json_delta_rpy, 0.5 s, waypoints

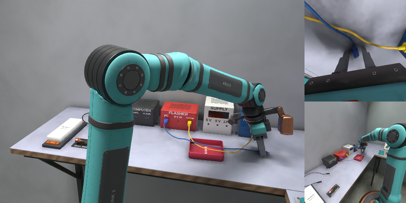R 624 -343 18, 8 -30 -95, 96 27 0, 36. Camera -344 -370 543, 83 42 -36, 45 -89 0

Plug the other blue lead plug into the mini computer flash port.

{"arm": {"position": {"x": 0.3, "y": -0.7, "z": -2.4}, "rotation": {"roll": -0.4, "pitch": -0.3, "yaw": 0.0}, "grip": 0.04}}
